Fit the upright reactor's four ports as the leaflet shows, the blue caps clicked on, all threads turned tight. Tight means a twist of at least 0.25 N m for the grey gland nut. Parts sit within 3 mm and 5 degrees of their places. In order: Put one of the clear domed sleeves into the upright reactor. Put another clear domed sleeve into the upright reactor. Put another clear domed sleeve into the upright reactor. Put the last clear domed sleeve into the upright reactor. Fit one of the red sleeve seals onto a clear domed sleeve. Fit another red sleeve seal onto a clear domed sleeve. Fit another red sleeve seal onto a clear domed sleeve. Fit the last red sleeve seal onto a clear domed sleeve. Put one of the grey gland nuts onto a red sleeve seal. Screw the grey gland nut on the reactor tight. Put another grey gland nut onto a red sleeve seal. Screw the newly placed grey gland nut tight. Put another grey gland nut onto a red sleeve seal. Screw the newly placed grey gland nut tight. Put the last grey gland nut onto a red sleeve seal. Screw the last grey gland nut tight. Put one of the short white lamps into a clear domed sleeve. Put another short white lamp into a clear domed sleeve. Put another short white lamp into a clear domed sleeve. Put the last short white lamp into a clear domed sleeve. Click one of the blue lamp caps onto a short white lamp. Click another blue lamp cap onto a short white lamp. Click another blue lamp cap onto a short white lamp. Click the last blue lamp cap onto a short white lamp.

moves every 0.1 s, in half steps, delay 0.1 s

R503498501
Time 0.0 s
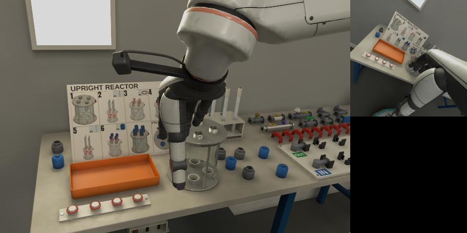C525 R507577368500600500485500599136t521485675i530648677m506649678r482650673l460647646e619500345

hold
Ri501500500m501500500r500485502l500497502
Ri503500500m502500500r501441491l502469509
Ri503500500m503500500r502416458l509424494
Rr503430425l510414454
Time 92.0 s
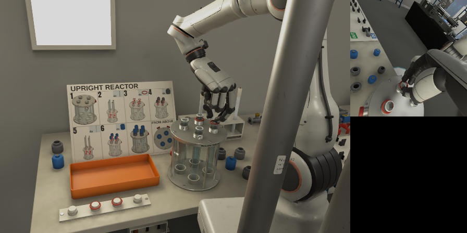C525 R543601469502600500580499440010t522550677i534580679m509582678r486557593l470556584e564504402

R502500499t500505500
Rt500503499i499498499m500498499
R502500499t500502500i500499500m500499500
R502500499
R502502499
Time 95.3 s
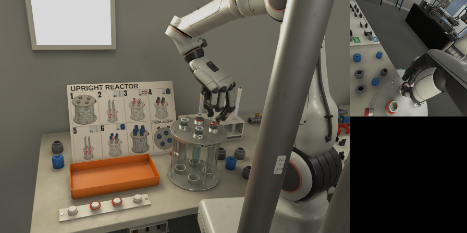C525 R543601472505600505580498440016t522548677i534585678m509586678r486557593l470556584e563505403

R502508499
R502508499
R504508498
R504510498
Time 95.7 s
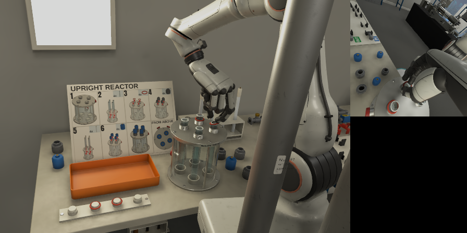C525 R543603472506600505580498440015t522548677i534585678m509584677r486557593l470556584e563505404

R502510499
Rm500502501
hold
R502494499m500503502
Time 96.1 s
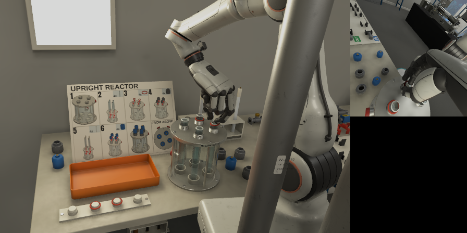C525 R543604472506600504580498440014t522548677i534585678m509583677r486557593l470556584e563505404

R502488499m500504502
R502484499
R503484496498500501500m500500499
R502490495491500500500m500499499
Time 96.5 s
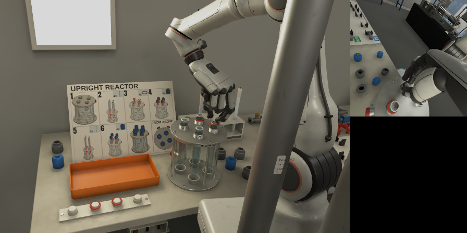C525 R543602472505600505580499440016t522548677i534585678m509586679r486557593l470556584e563505403

R500498491487500500500
R498504492482500500500
R499504489482500500500
hold
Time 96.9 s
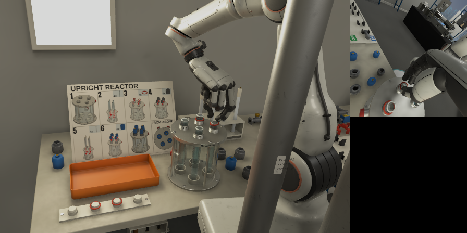C525 R543601470505600493580492441016t522548677i534585678m509586678r486557593l470556584e561506407

R501500497
hold
hold
hold
